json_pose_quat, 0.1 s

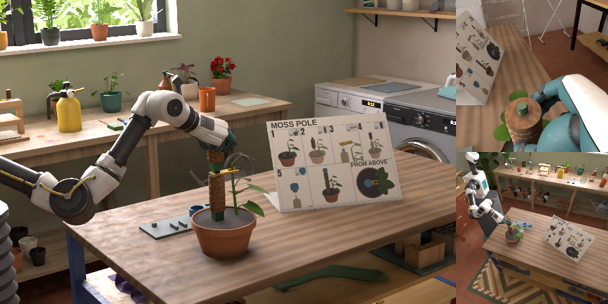R 566 -500 1164, 45 46 -77, 73 -68 2, 36, tips 16 21 124, 23 72 126, 6 71 125, -10 43 56, -22 42 51. Base. Camera -529 -1811 1636, 63 73 -28, 75 -66 -2
{"arm": {"position": [0.566, -0.500, 1.164], "rotation": [0.127, -0.861, -0.379, -0.315], "gripper": 0.036, "thumb": [0.016, 0.021, 0.124], "index": [0.023, 0.072, 0.126], "middle": [0.006, 0.071, 0.125], "ring": [-0.010, 0.043, 0.056], "little": [-0.022, 0.042, 0.051]}, "base": [0.000, 0.000, 0.000]}

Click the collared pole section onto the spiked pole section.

{"arm": {"position": [0.566, -0.500, 1.153], "rotation": [0.128, -0.860, -0.380, -0.315], "gripper": 0.021, "thumb": [0.021, 0.065, 0.105], "index": [0.021, 0.046, 0.117], "middle": [0.005, 0.049, 0.116], "ring": [-0.010, 0.044, 0.055], "little": [-0.021, 0.041, 0.052]}}
